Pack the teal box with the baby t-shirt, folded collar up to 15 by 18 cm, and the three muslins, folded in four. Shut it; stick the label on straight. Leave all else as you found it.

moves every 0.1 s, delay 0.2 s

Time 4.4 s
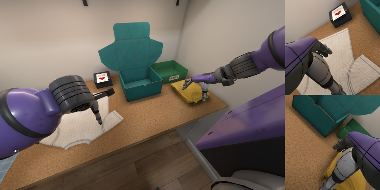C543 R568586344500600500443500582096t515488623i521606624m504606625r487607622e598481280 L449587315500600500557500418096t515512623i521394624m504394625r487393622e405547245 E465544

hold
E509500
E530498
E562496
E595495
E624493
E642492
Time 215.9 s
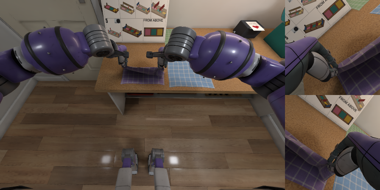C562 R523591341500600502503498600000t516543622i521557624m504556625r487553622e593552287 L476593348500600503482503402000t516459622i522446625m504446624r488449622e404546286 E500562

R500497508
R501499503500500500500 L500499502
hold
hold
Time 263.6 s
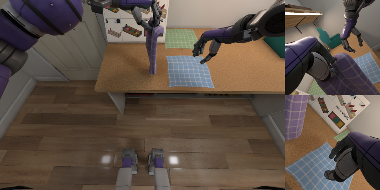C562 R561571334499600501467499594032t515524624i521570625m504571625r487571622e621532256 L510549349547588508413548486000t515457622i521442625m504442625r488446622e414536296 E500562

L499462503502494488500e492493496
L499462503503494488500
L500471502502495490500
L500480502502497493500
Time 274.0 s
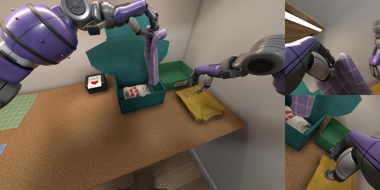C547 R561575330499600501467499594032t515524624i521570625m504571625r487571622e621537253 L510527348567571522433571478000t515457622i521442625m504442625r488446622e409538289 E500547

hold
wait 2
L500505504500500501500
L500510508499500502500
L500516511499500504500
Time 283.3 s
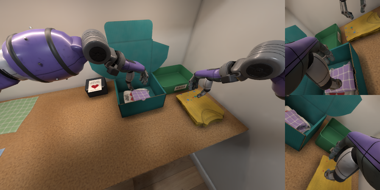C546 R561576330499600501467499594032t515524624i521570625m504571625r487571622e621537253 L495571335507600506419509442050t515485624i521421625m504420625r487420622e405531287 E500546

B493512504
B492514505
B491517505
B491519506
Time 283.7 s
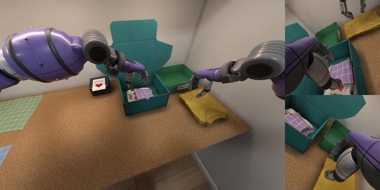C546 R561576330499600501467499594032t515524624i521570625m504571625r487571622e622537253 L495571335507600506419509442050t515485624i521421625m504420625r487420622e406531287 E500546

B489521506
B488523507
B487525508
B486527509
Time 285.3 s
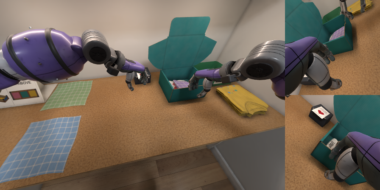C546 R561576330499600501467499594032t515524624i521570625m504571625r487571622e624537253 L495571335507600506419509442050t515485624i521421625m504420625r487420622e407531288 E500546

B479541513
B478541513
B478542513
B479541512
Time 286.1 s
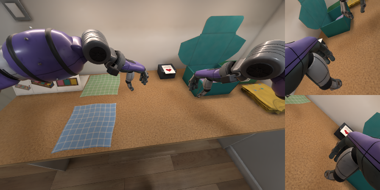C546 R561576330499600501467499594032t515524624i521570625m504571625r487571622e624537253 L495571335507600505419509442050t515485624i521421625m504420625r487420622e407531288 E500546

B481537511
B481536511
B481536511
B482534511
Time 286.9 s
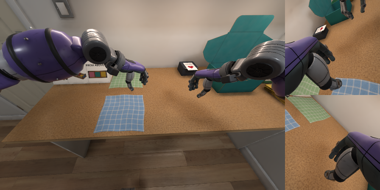C546 R561576330499600501467499594032t515524624i521570625m504571625r487571622e623537253 L495571335507600506419509442050t515485624i521421625m504420625r487420622e407531288 E500546

B486526508
B488524507
B489521507
B490519506
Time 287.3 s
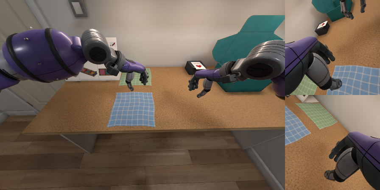C546 R561575330499600501467499594032t515524624i521570625m504571625r487571622e623537253 L495571335507600506419509442050t515485624i521421625m504420625r487420622e407531288 E500546

B491517505
B493515504
B494513504
B495510504
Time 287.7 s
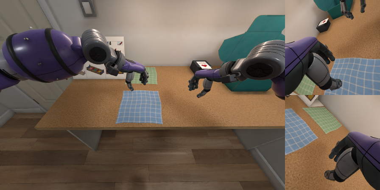C546 R561575330499600501467499594032t515524624i521570625m504571625r487571622e623537253 L495571335507600506419509442050t515485624i521421625m504420625r487420622e406531287 E500546

B496507503
B497505501
hold
hold
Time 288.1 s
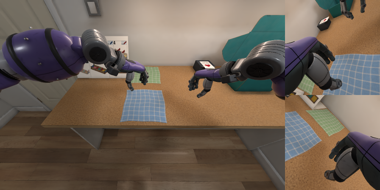C546 R561576330499600501467499594032t515524624i521570625m504571625r487571622e622537253 L495571335507600506419509442050t515485624i521421625m504420625r487420622e405531287 E500546

hold
R495504502500502500500t500497500i500503500m500502500r500503500 L494504502499496500500
R488509504500503500500 L486509503499491501500
R482514507500504500500t500495500i500505500m500505500r500505500 L479514505499486501500
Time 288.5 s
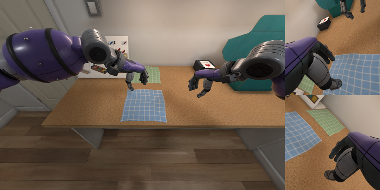C546 R561576330499600501467499595032t515524624i521570625m504571625r487571622e621537253 L495571335507600506419509441050t515485624i521421625m504420625r487420622e405531286 E500546

R480516508500506500500t500498500i500502500m500502500r500502500 L478517506498484501500
R479517509500507500500t500494500i500506500m500506500r500506500 L478518507498483502500
R478517510500506500500 L480518507498483502500
R478517510500506500500 L484518507498482502500
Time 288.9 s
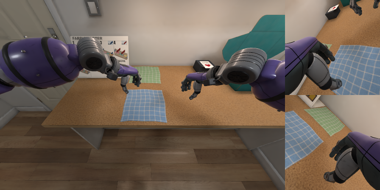C546 R553581333499600501474499597040t515519624i521575625m504575625r487575622e618541259 L487577337505600504433506426050t515485624i521421625m504420625r487420622e401533284 E500546

R478517509501507500500 L489518507498483502500
R477516510501507500500 L493518508499483501500
R476515512500507499500 L496518508499483501500e508506506
R475516513499507499500 L498517509499482501500e510505508
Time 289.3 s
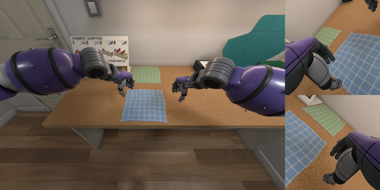C546 R544589337499600502484498599049t514515624i521579625m504579625r487580622e612547268 L481584340501600502453502412050t515485624i521421625m504420625r487420622e401536283 E500546

R475516513500507500500 L499516509500482500500
R478516511500507500500e478510518 L499518507500482500500
R482517508500507500500 L500519506500483500500
R486521506500505500500 L500524505500485500500
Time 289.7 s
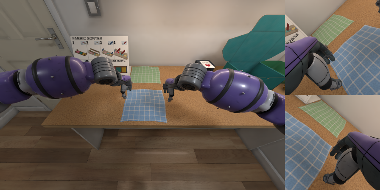C546 R534595342500600501494499600049t514515624i521579625m504579625r487580622e602553277 L480592344501600501478501402050t515485624i521421625m504420625r487420622e405539286 E500546

R491524503500503500500 L500527504500487501500
R495520501 L500528502500492501500
R498515500 L500524501
R499509500 L500515500
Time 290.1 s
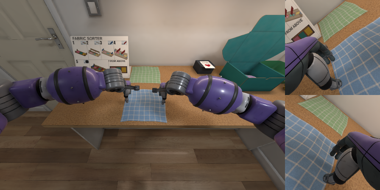C546 R529604344500600501501499600049t514515624i521579625m504579625r487580622e595557281 L479602346500600501499501400050t515485624i521421625m504420625r487420622e410545288 E500546

hold
hold
hold
R500507500 L500507500e500500500
R500514500 L500514500e501503500
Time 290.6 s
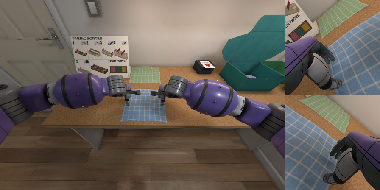C546 R528607344500600501501499600049t514515624i521579625m504579625r487580622e594560281 L479607346500600501500501400050t515485624i521421625m504420625r487420622e411548288 E500546

R500514500 L500514500
R500509500 L500509500
R500506500 L500505500
R500506500 L500505500
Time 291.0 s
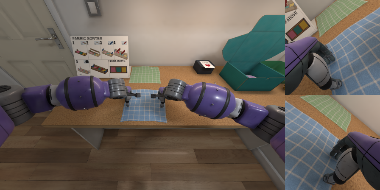C546 R528611344500600501501499600049t514515624i521579625m504579625r487580622e594561280 L479611346500600501500501400050t515485624i521421625m504420625r487420622e412549288 E500546

hold
Rt501500500
hold
Lt501500501
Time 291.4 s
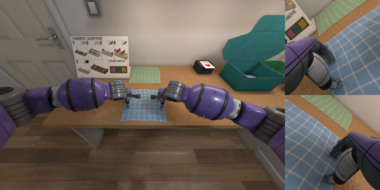C546 R528613345500600501501499600050t514514624i521579625m504579625r487580622e593562280 L479613346500600501500501400050t514485624i521421625m504420625r487420622e412550288 E500546

Rt501501500r500498500 Lt501499500i500502500m500502500r500502500
Rt501506500i500497500m500499500r500494500 Lt501494500m500501500r500506500
Rt501512499i500494500m500497500 Lt501489499i500505500m500502500
Rt501516498i499492499m500496499 Lt501484498i500507499m500503499
Rt501515498i499493499m500495499r500498500 Li500507499m500504499r500502500
Rt501509499m500495500r500496500 Lm500504500r500503500
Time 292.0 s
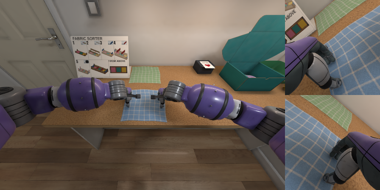C546 R528613344500600501501499600042t515519624i521575625m504578625r487574622e593562281 L479613346500600501500501400042t515481624i521424625m504422625r488425622e412550288 E500546

Rt501502500r500495500 Lt500499500i500503500r500504500
Rt500499501 Lt500502501i500501501m500502501r500504500
R500502499500500500500t500498501i501500501m500497500r500497500 Lt500503501
Rt500497501 Lt500503501
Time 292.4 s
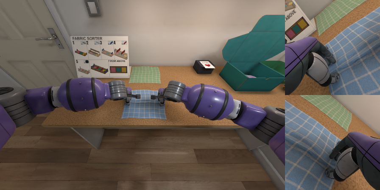C546 R528613345500600501501499600028t515529623i520570624m504574625r487570622e593562280 L479613346500600501500501400028t515470622i521429624m504425625r488429622e412550288 E500546

Rt500494501i500502501m500500501r500502500 Lt500505501i500498500m500501500r500498500
Rt500491501i500504500m500503500r500506500 Lt500507501i500497500m500499500r500495500
Rt500490501i500505500m500503500r500507500 Lt500508501i500496500r500494500
Rt500490501m500503500 Lt500509501
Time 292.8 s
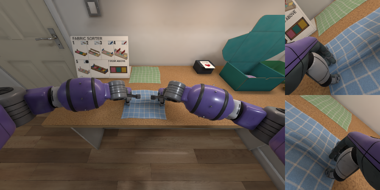C546 R528613345500600502501498600028t515528623i521571625m504572625r487569622e593562280 L479613346500600502500502400031t515474624i521429625m504426625r488430622e412550288 E500546

Rt500490501 Lt500509501i500497500
Rt499492501i500499500m500499500r500499500 Lt500507501i500501500m500501500r500501500
Lt500506501
Rt500498501i500500501m500501500r500496500 Lt500502500i500499500m500499500r500504500
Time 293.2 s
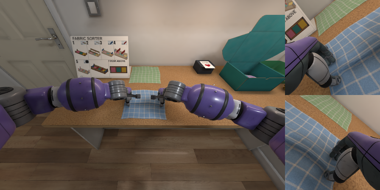C546 R528613345500600501501499600038t515522624i521575625m504575625r487575622e593562280 L479613346500600501500501400038t515478624i521425625m504426625r487425622e412550288 E500546

Rt500505500i500498500m500499500r500495500 Lt500495499i500502500m500501500r500505500
Rt501511499i500494499m500497500 Lt501489498i500505499m500503499
Rt501514497i500492498m500495499 Lt501486497i500508499m500504499
Rt501514497i500493499m500496499r500498500
Ri500495499m500496499r500497500 Lt500493499i500505499m500503500r500502500
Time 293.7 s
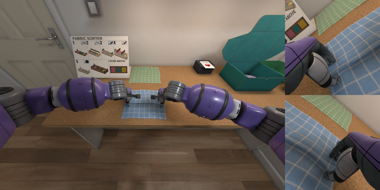C546 R528613344500600501501499600033t515524624i521572625m504573625r487570622e593562280 L479613346500600501500501400032t515474623i521427625m504427625r488430622e412550288 E500546

Rt500501500i500498500m500497500r500496500 Li500504499m500503500r500503500
Rt500498501 Li500504499m500503500r500503500
Rt500497502m500499501r500497500 Li500503500m500503500r500503500
Rt500496502i500500501 Lt500502501i500501501
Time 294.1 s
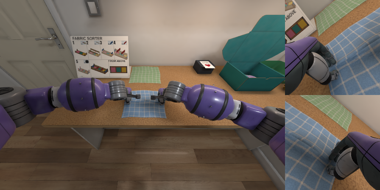C546 R528613345500600501501499600015t516537621i521565624m504568624r487567622e593562280 L479613346500600501500501400016t516463621i521433624m504431624r488432622e412550288 E500546

Ri500501501r500498500 L500501500t499504502i500499501m500501501r500502500
Rm500499501r500498500 Lt499504502r500502500
Rt499497501r500498500 Lr500503500
Rt499496501 Lt500503501
Rm500499500r500499500 Li500499501
Rm500499500 Lm500501501
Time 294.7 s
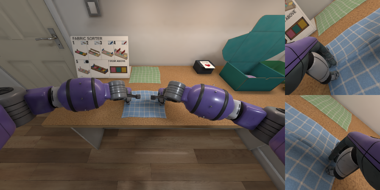C546 R528613345500600502501498600018t516533623i521566625m504567625r487562622e593562280 L479613346500600501500501400016t516465623i521435624m504433625r488437622e412550288 E500546

Rt500496501r500502500 Lt500505501r500498500
Rt500497501r500501500 Lt500503501m500499501
Rt500503500i500497500m500498500r500499500 Lt500497500i500502500m500501500r500501500
Rt500508498i500494499m500497499r500499500 Lt500492498i500504499m500502499
Rt501511497i500493498m500496499r500499500 Lt500491498i500505499
Rt501510497i500494498m500496499r500498500 Lt501490497i500506498m500503499r500502500
hold
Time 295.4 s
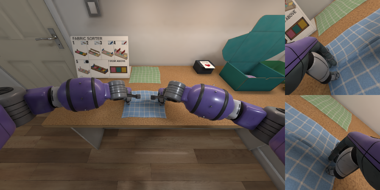C546 R528613345500600502501498600014t516535623i521563625m504566625r487562622e593562280 L479613346500600501500501400015t515465624i521436625m504434625r488438622e412550288 E500546

Lt501495498i500504499m500503500
Rm500498500
Rt500504499i500496500m500497500r500499500 Li499504499
Lt500496499m500503499r500501500
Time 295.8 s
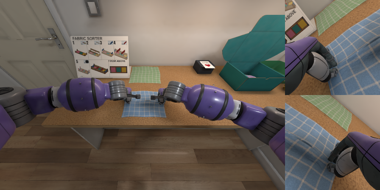C546 R528613345500600502501498600005t516542621i521560624m504563624r487560622e593562280 L479613346500600501500501400005t516458621i521440624m504436624r488440622e412550288 E500546

Rt500505498r500498500
Rt500506498i499495498m500497499 Lt500495499
Rr500498500 Li500504499
Lr500501500
Ri500496499 Li500505499m500503499
Lt500495498
Lr500501500
Lm500503499
hold
Rm500497499
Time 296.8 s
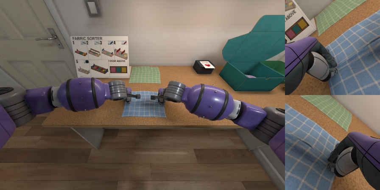C546 R528613345500600502501498600003t516542622i521559624m504562624r487557622e593562280 L479613346500600501500501400003t516457622i521441624m504438624r488442622e412550288 E500546

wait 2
R501495500 L500495500
R501488501 L500488501
R501479502i500496499e502488505 L500479502i500505499m500502500
R500473503e502485506 L500474502
R500471505t501505499 L499472504t500495499r500501500
R500473508t501506498m501498500r500499500 L499473507m500502499
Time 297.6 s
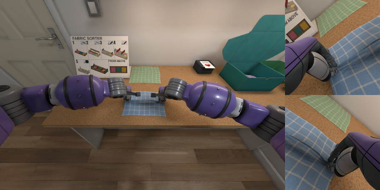C546 R528608345500600501501499600001t516543621i521558624m504560624r487557622e594560281 L479608346500600501500501400000t516456621i521442624m504440624r488442622e411548288 E500546

R500474511i500496499 L500473510t501494498i500505498r500501500
R500475514i500495499 L500475512m500503500r500502500e503485505
R500475515r500499500 L499475514t500494498e504485505
R500476515t500507498m500498499 L499477514e505486505
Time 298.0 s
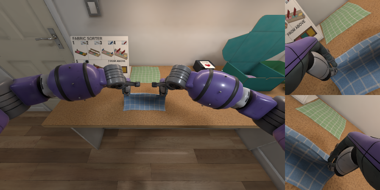C546 R528597348500600501501499600000t516543622i521558624m504559624r487557622e594555284 L479597349500600501500501400000t516456622i521442625m504440624r488443622e411543289 E500546

R500476517i499495498 L500477516i499506498m500502499
R501479518 L500478517t500493498i499507498
R500484515i499494498m500497500r500499500 L500483514
R500488511 L500489510m500502499
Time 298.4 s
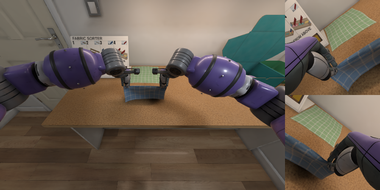C546 R528586354500600501501499600000t516543622i521558625m505559624r487556622e591550288 L479586355500600501500501400000t516456622i521441625m504441625r488445622e413537292 E500546

R500495505t501507497i500493498 L500495505t501493497m500503499r500501500
Rt501508497m500497499r500499500 Li500508497
Ri500493498
hold
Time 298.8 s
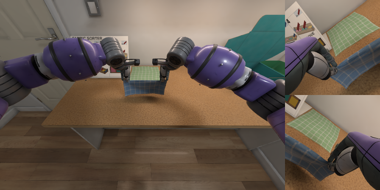C546 R528581359500600501501499600000t516543622i521558625m505558625r487555622e588547290 L479581359500600501500501400000t516455622i520441625m504441625r488445622e415535293 E500546

hold
hold
hold
hold
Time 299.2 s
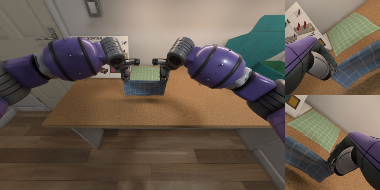C546 R528581359500600501501499600000t516543622i521558625m505558625r487554622e589547290 L479581359500600501500501400000t516455622i521441625m504442625r488446622e415535293 E500546

hold
Rr500499500
hold
hold
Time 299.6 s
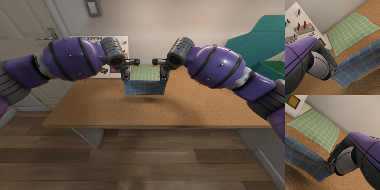C546 R528581359500600501501499600000t516543622i521558625m505558625r487554622e589547290 L479581359500600501500501400000t516455622i521441625m504442625r488446622e415535293 E500546

hold
R500505498501500500500 L500505498501500500500
R500511496502500500500 L500511496503500500500
R500516492504500500500i499493498e508507493 L500516492504500500500
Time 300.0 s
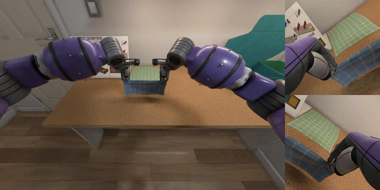C546 R528581359500600501501499600000t516543622i521558625m505558625r488553622e589547290 L479581359500600501500501400000t516455622i521441625m504442625r488446622e415535293 E500546

R500518490505500500500 L500518490505500500500
R501519487506500500500 L499519487506500500500
R500518486508500500500t501509497i500493497 L499518486507500500500
R500518484509500500500 L500518484508500500500
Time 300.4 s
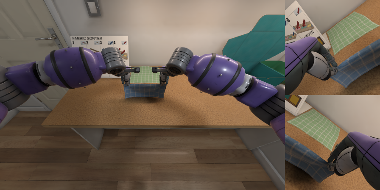C546 R528587356500600506501494600000t516543623i521558625m505557625r488553622e591550287 L479587357500600507500507400000t516455622i521441625m504442625r488446622e413538291 E500546

R500517484508500500500 L500516484508500500500e491510492
R500517483508500500500 L500516483508500500500e492511492
R500516483508500500500 L500516483508500500500e493513492
R500516483507500500500 L500517482508500500500e494515492
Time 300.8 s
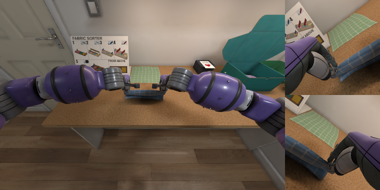C546 R528595351500598518501482598000t516544623i521558625m505558625r488553622e595556282 L479594351500598518500518402000t516455622i521441625m504442625r488446622e409544288 E500546

R500516483507500500500 L500516483508500500500e495515492
R500516482508500500500 L500516482508500500500e496515492
R500515482508500500500 L500515482508500500500
R500515481508500499500 L500515481508500500500
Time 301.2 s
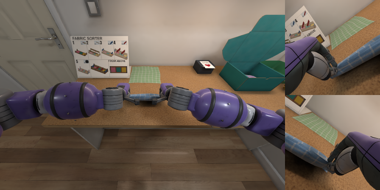C546 R528601344500596529501471596000t516544623i521558625m504558625r488553622e599561276 L479601344500596530500530404000t516455622i521441625m504442625r488446622e407550284 E500546

R500515481508500499500 L500514481508500500500
R500514480506500500500 L500513481506500500500
R500511481e503506491 L500512482
R500509485501500500500 L499509485501500500500
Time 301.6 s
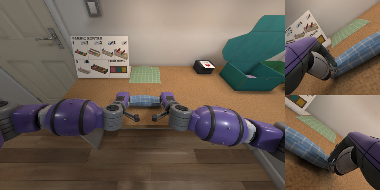C546 R528607336501591541500459591000t516544623i521558625m504558625r488553622e600567270 L479607336500591541500541409000t516455622i521441625m504442625r488446622e406557281 E500546

R500506490 L500506489
hold
R500501499 L500501498
R500500500
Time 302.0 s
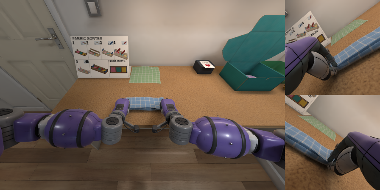C546 R528611330500590543501457590000t516544623i521558625m504558625r488553622e601570267 L479611330500590543500543410000t516455622i521441625m504442625r488446622e405561278 E500546

hold
Li500508498
R500500501t500504498i500494498m500498499r500502500 L500500501t500497499i500505499m500501500r500499500
R500499502t499496501i500498500m500501500r500505500 L500499502t499505501i500501499m500499500r500495500
R500499502t499488502i500504500m500505500r500509500 L500499502t499513502i500495500m500495501r500491500
R500499502t499490502i500503500m499503500r500506500 L500499502t499511502i500497501m500498501r500495500
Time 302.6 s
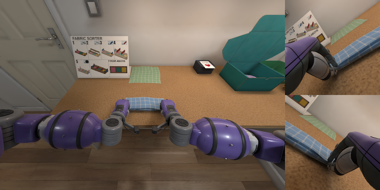C546 R528611330500590543501457590000t516544623i521558625m504558625r488554622e601570267 L479611330500590543500543410000t516456622i521442625m504442625r488446622e405561278 E500546

Rt500488501i500508500m500507500r500508500 L500499502t500512501i500493501m500494500r500493500
R500499502t500496500i500502500m500501500r500502500 L500499502t500504500i500498500m500498500r500498500
R500499502t500493500i500506500m500506500r500506500 L500499502t500507500i500493500m500493500r500493500
R500499502t500492500i500507500m500506500r500507500 L500498502t500502500i500498500m500498500r500498500e500495503
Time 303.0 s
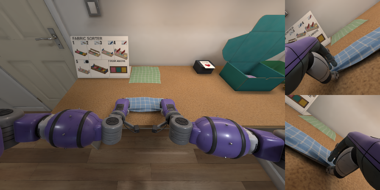C546 R528611330500590543501457590015t515532625i521562625m504562625r487562622e601570267 L479611331500590543500543410015t515468624i521438626m504438625r488438622e405561278 E500546

R500498499498500500500t500494500 L500495498496500500500t500507500i500494500m500494500r500493500
R500496496496500500500t500495500 L500491494492501500500t500502500i500498500m500499500r500498500
R500494495495500500500 L500486495489505502500t500507500i500493500m500494500r500493500
R500492496494499500500t500499500 L501483498488509503500t500507500i500493500m500493500r500493500
